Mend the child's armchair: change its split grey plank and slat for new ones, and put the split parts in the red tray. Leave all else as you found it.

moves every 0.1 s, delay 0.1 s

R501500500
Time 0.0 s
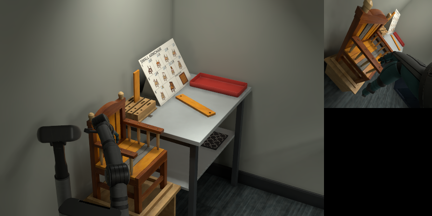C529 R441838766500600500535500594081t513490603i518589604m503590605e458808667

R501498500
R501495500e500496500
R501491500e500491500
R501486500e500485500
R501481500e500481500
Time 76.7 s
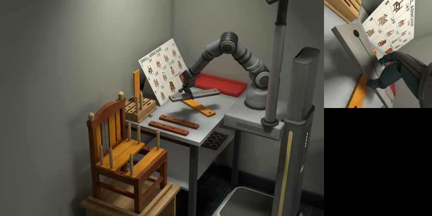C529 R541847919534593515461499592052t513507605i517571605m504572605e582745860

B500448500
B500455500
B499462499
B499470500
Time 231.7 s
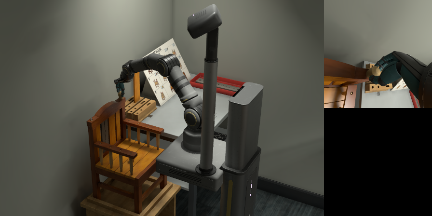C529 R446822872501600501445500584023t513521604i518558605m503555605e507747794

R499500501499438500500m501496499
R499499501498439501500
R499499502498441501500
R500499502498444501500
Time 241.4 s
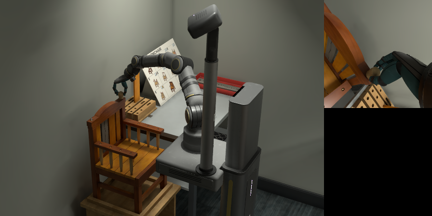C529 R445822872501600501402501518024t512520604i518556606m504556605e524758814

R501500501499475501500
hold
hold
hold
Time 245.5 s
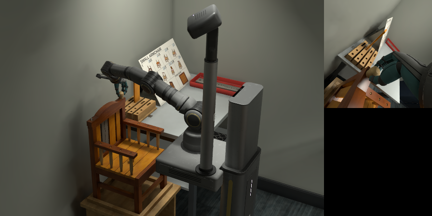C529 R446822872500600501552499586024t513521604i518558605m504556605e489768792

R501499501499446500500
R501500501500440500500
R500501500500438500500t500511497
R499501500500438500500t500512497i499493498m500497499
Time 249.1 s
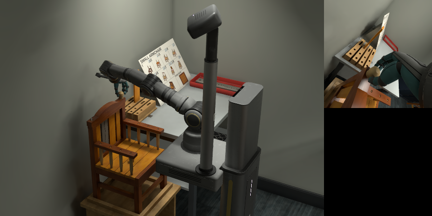C529 R446822872500600501561499580031t513517605i518560605m503560605e488772794

R500499500500499500500t500505500i500496500m500496500
R500499500500498500500t500506500i500495500m500495500
R500499500500496500500t500506500i500495500
R500499500500494500500t500501500i499500500m500495500
R500499500500491500500t500504499i499496499m500499500
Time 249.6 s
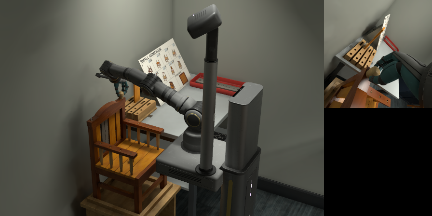C529 R446821872500600501558499581025t513520605i518559606m503557605e488771793

R500500500500486500500t500509498i499493498m500499499
R500500501499471500500t500512497i500491498m501498499
R501499501499454500500t500509498i500493499e522452486
R501499501500442500500
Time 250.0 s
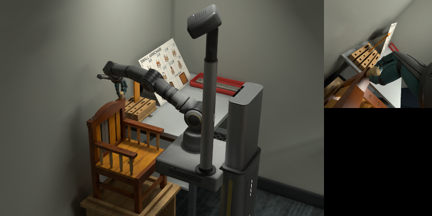C529 R445822872500600501537499593024t513521605i518558605m503556605e489764790

R501500500500439500500t501510497i500494498m500498499
R500501500500438500500t500512497i500493498
R500501501499438500500t500512497i500491498m500497499
R500501501499438500500
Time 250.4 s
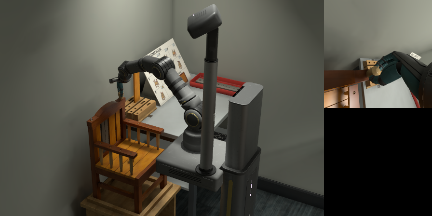C529 R446822872501600501464500593023t513522604i518558605m503557605e502749790

R499500501499438500500
R499500501499438500500
R499499502499438501500
R499499502498440502500
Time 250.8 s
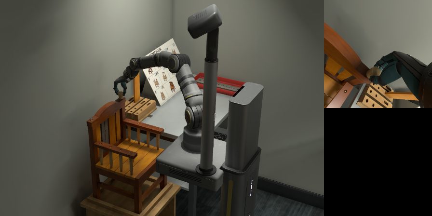C529 R445822872502600502410501543023t512521604i518557606m503556605e520750806

R499499502498443502500
R500499501498458501500
hold
R500500500499493500500
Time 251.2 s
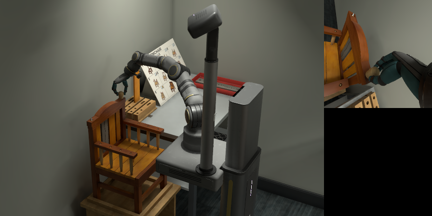C529 R445821872500600501402500483023t514520605i519556606m504555605e520768818

hold
hold
R500500501499502500500t500512497i499494498m500499499
R500500501499507500500t500506499i500497499m500499500
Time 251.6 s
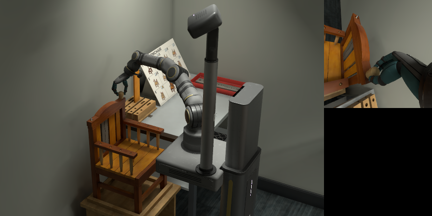C529 R445821872500600501402500480023t514520605i519556606m504555605e519771819

R500499501500525500500t500499500i500501500m500501500
R501499500500544500500
R502500499500558500500t500499500i500502500m500502500
R502502498500563501500t501499500i500503500m500503500
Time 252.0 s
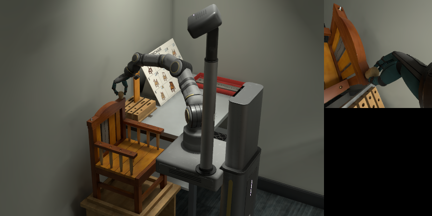C529 R445821872501600501401501513027t513517605i519557606m503556605e523762816

R502502500500565501500t501498500i500503500m500504500
R502500501500566501500
R501498501501566501500t500499500m500502500
R500496501501566500500m500501500
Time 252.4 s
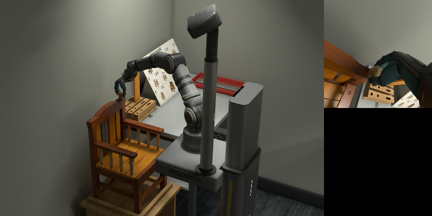C529 R446823872500600499439501579032t514516605i519561606m503560605e515747801

R500496501502566500500m500499500
R500497501502565499500m500499500
R499498500502561499500t500501500i500501500m500499500
R499499500502555499500t499501500i499500500m500501501
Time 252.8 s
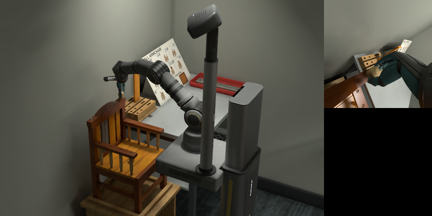C529 R446821872499600500513501599032t514516605i519561606m503559605e496753788

R499500499501546499500t499502500
R500501499501529499500m500501500
R500501499
hold
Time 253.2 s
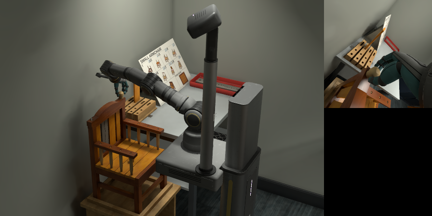C529 R445821872500600501559499581031t513518605i518561606m503560605e488770793

hold
hold
R501499500t500505499i500495499m500496500
R501499500500498500500t500507499i500494499m500495500
R501499500500497500500t500506500i500494500
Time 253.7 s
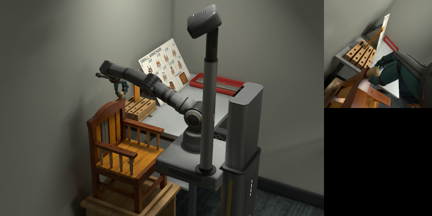C529 R446821872500600501560499580027t513520605i518559605m503559605e488772794

R501499500500495500500t499500500i500501500m500495500
R501500500500492500500t500503499i500498499m500500499
R500500500500486500500t500508498i500496499m500499499
R500500500499470500500t501512497i500493498m500499499
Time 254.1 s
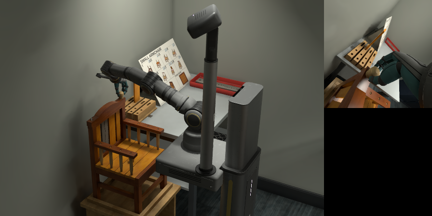C529 R446821872500600501553499584025t513520605i518558605m503556605e488768792

R501499501499454500500t500509498i500495499e523452486
R501499501500442500500i500494499
R501500501500438500500m500498500
R500501500500438500500t500510498i499493499
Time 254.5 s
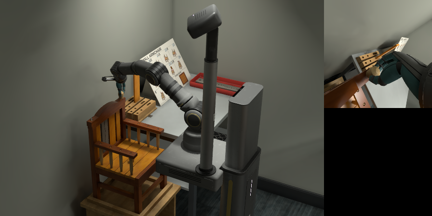C529 R446821872500600501501499600024t513521604i518558605m503556605e495754787

R500501500499438500500t500511497i499492498m500497499
R500501501499438500500
R499500501499438500500i500491498
R499500501499438501500t501510498
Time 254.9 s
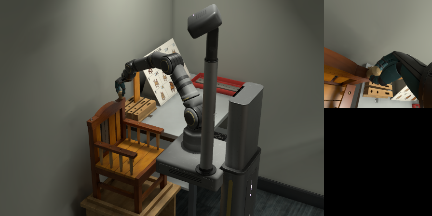C529 R446822872501600501432500573023t513522604i517559605m503556605e512747797

R499499501499438501500
R499499501498440501500
R499498501498443501500
R500499501498458501500
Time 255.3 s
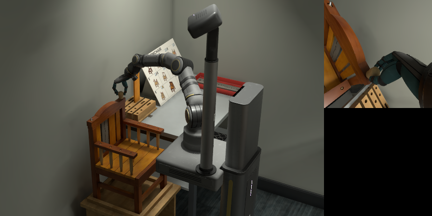C529 R445821872501600502400501508024t512520605i518557605m503555605e524758814

R500500500499477501500t501513497i500494499
hold
hold
hold
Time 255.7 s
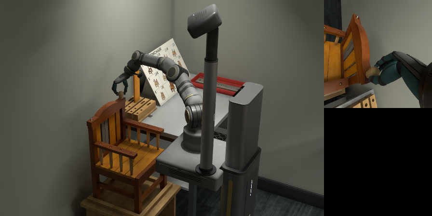C529 R445821872500600501402500479023t513520605i518557606m503555604e519771819

R500500500499503500500t500509498i500496499m500499500
R500500500499507500500t500502500i500499500m500499500
R500499500500524500500t500499500i500501500m500501500
R500500500500541500500t500498500i500502500m500502500
R501500499500556500500t501498500i500502500m500503500
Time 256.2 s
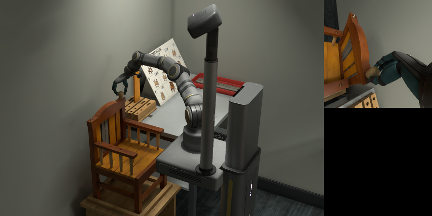C529 R445821872500600500401500488025t513519605i518558606m503555605e521768818

R502501498500562500500i500503500m500503500
R502501499501565500500t501499500
R502500500501565500500m500502500
R501498501501566501500
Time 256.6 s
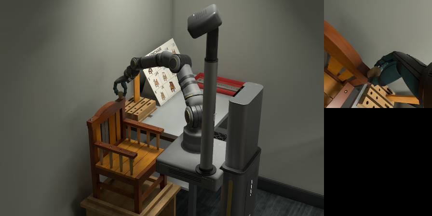C529 R446822872501600499417501556030t514517605i518561606m503559605e519750806

R500496501502566501500
R500495501502566500500
R499495500502565499500
R499497500502561499500t499500500
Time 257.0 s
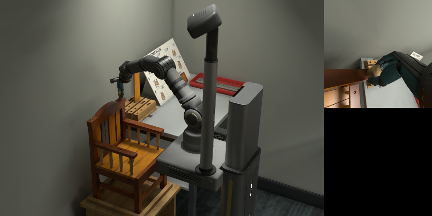C529 R446822872499600499483501598032t514517605i518562606m503560605e501749789

R498498500502556498500t499501500
R499500499501547499500
R499500498501531499500i500499500
Rm500501501
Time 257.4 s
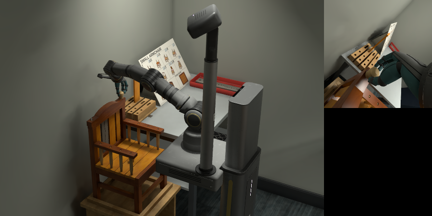C529 R446821872500600501550500587031t513517605i518561606m503560605e489766791

hold
R501500500
hold
Rt500505500i500495500m500496500
R500500500500499500500t500506500i500494500m500494500
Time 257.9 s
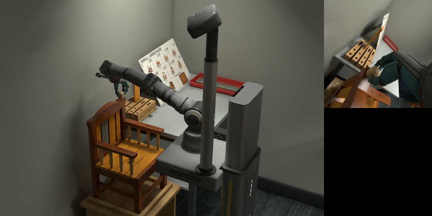C529 R446821871500600501560499580031t513518605i518561606m503561606e488771794

R500500500500498500500t500506500i500494500m500494500
R500500500500496500500t500501499i499499499m500494499
R500500500499494500500t500503499i499496499m500498499
R500500500499491500500t500508498i499493498m501498499
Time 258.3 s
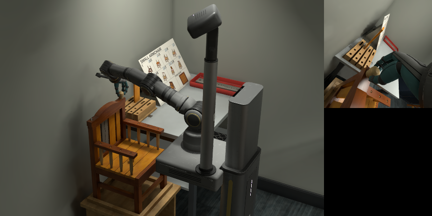C529 R446821872500600501559499581025t513520605i518558606m503556606e488770793

R500499500500485500500t500513497i500490498m501497499
R500499501500469500500t500511498i500491498m501497499
R500499501500453500500m500497499e523452485
R501500501500442500500
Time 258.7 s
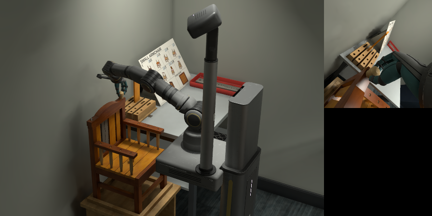C529 R446821872500600501543499590023t513521605i518557606m504555606e490763789

R501500500499438500500
R500501500499438500500t501512497
R500501500499438500500t501513497i499490498m500496499
R500501500500438500500i499489497
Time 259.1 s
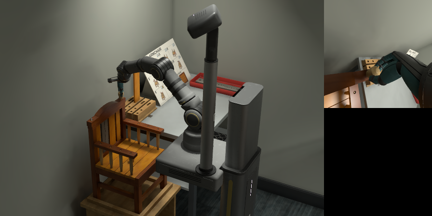C529 R446821872501600500472500596023t513521605i518558606m503555605e503748790

R499501500500438500500
R499500501499438500500m501495498
R499500501498438501500
R499499501498440501500
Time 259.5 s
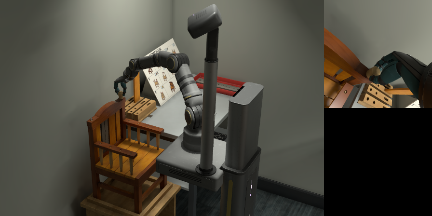C529 R446821872502600502414501550023t512521605i517558606m503555606e520750806

R499499501498444502500
R500500500498460501500
Rt501515496i500492498m500497499
R501500500499494500500
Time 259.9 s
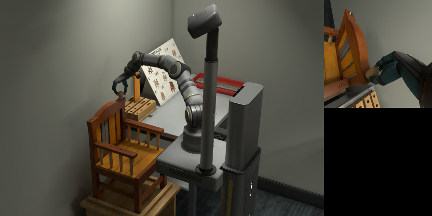C529 R445821872500600501401500485023t514520605i518556605m503554605e520768818

hold
hold
R500500500499502500500t500512497i500492498m500498499
R500500500500507500500t500505499i500497499m500499499
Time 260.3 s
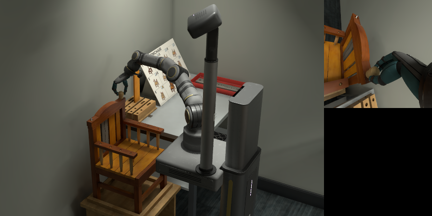C529 R445821872500600501402500480023t513521605i518557606m503554605e519771819

R500500500500524500500t500499500i500501500m500501500
R501500499500543500500t500499500
R501500499500558500500t501499500i500502500m500502500
R502501498500563500500t501498500i500503500m500503500
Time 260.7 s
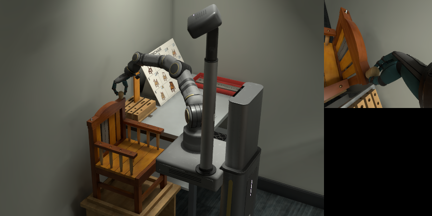C529 R445821872500600501400500504026t512518605i518558606m503555605e523762816

R501501499501565500500t501497500i500504500m500503500
R502500500501565501500t500498500i500502500m500503500
R501497501501565501500
R500495501502565501500
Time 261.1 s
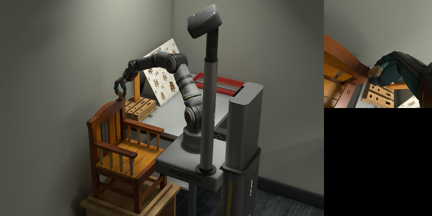C529 R446823872501600499432501573032t513516605i518561606m503560605e514747800

R499495501502566499500
R499496500502565499500m500499500
R499497500502561499500t500501500m500501500
R499498500502555499500
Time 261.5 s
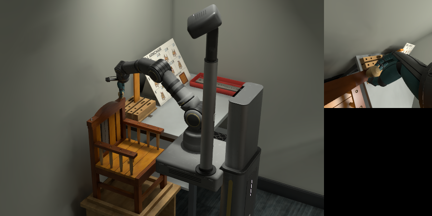C529 R446822872499600499504501600032t513516605i518561606m503560605e496753788

R498500499501545499500m500501500
R499501498501529499500t499501500
hold
R501500499500503499500
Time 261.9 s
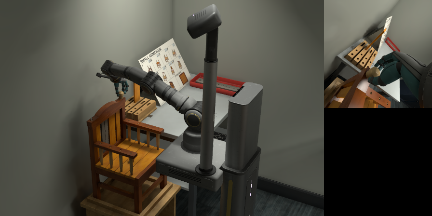C529 R446821872500600501558500581032t513517605i518561606m503561605e488770793

hold
Ri499499500
hold
R500499500t500506500i500495500m500496500
R500499500500499500500t500507500i500494500m500495500
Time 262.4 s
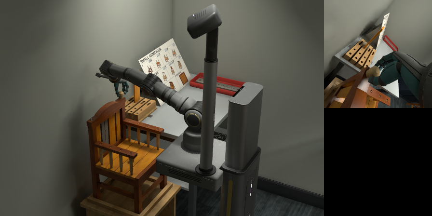C529 R446821872500600501560499580031t513517605i518561606m503561605e488772794

R500499500500497500500i500494500
R500499500500496500500t500501499i500499499m500495500
R500499500500494500500m500495500
R500499500500491500500t500505499i500495499m501500500
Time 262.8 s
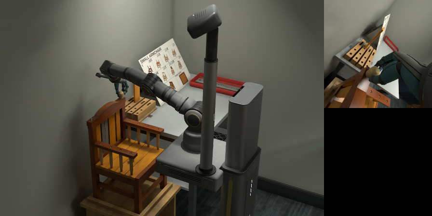C529 R446821871501600501558499581025t513520605i518559606m503556605e488770793

R500499501500483500500t501511498i500492499m501500499
R500499501500467500500t501513498i500491499m501499499
R500500501500451500500
R500500501499441500500m500497499
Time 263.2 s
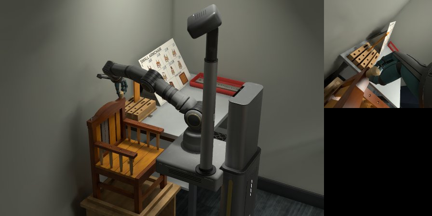C529 R446821872501600501541499591024t512521605i518557606m504556605e490763789

R500501501499439500500t502513497i499491498e543461512
R500501501499438500500t501514497
R500501500500438500500t502515496i499489497m500496499
R499501500500438500500
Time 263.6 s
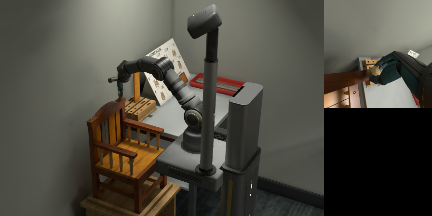C529 R446821872501600500470500595023t512521605i518558606m504556605e503748791

R499501501499438500500
R499500501498438501500
R499500502498439501500
R499499501498441502500
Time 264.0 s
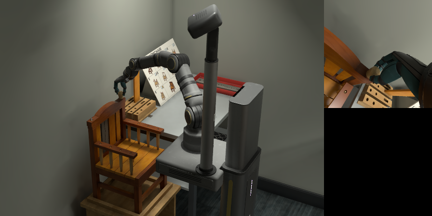C529 R445821872502600502412501548023t512522605i518558606m503556605e521751807

R499500501498445501500
R500500501498462501500
hold
R501501500499495500500
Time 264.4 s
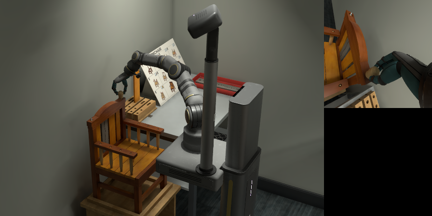C529 R445821872500600501401501484023t512521605i518557606m504555605e520769818

R501501500499499500500
hold
hold
R501499500
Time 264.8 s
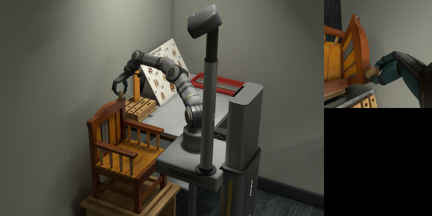C529 R445821872500600501402500479023t512521605i518557606m504555605e518771819

R500498500
R500496500
R500495500
hold
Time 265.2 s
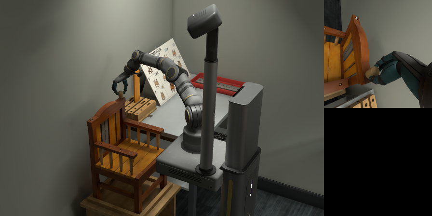C529 R445820872500600500402500479023t512521605i518557606m504555605e518771819

hold
R500499500
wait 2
R500495500
R500490500
